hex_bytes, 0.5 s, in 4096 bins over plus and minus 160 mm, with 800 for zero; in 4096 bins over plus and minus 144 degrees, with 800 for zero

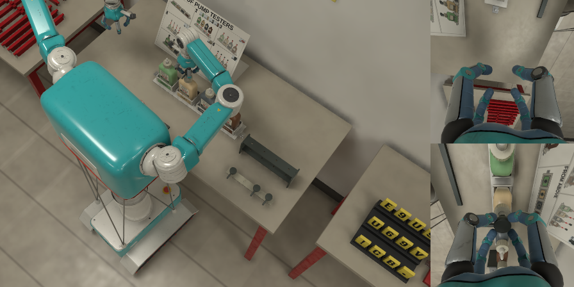R -40 1592 1066, 0 100 1, 99 0 12, 31, tips 0 -22 123, 22 0 122, 0 23 123, -22 0 122. L -333 1519 1231, -1 100 0, 29 0 -96, 50, tips 0 31 123, 31 0 123, 0 -32 123, -32 0 123. Base. Camera 1796, 4 91 42, 100 -4 0

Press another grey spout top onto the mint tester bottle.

7F88097BD800800800A508007E980480980081080080C8048008008118008008008008008009AF800800800800800800800800800800800800800800800
